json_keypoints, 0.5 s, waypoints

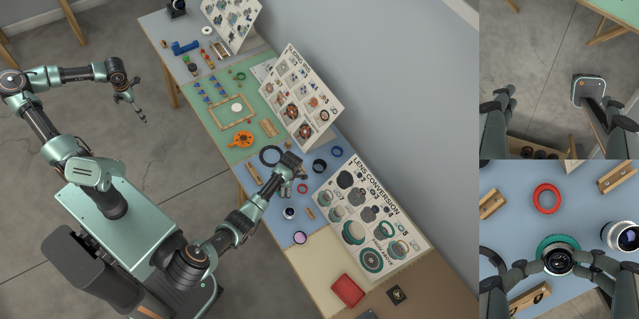R 618 -214 53, 0 0 -100, -78 -63 0, 37, tips 0 -28 130, 12 26 131, -12 26 131. L 395 424 274, 0 0 -100, 0 -100 0, 126, tips 0 75 145, 12 -74 147, -12 -74 147. Base. Camera -11 -474 1535, 36 29 -88, 65 -76 1
{"right": {"points": [618.1, -214.5, 172.7, 640.3, -196.3, 52.8, 596.1, -232.3, 52.7], "thumb": [0.0, -28.3, 129.6], "index": [11.5, 25.8, 130.6], "middle": [-11.5, 25.6, 131.0]}, "left": {"points": [395.4, 424.0, 393.6, 395.1, 350.8, 273.7, 395.1, 496.9, 273.5], "thumb": [0.0, 75.1, 145.4], "index": [11.5, -74.1, 146.5], "middle": [-11.5, -74.1, 146.5]}, "base": [0.0, 0.0, 0.000]}

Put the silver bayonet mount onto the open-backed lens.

{"right": {"points": [618.1, -215.2, 171.6, 644.2, -199.4, 51.6, 592.0, -230.9, 51.6], "thumb": [0.0, -30.9, 129.7], "index": [11.5, 28.3, 130.7], "middle": [-11.5, 28.1, 131.0]}, "left": {"points": [395.8, 423.6, 393.7, 395.6, 350.5, 273.7, 395.6, 496.6, 273.6]}, "base": [0.0, -0.2, 0.000]}
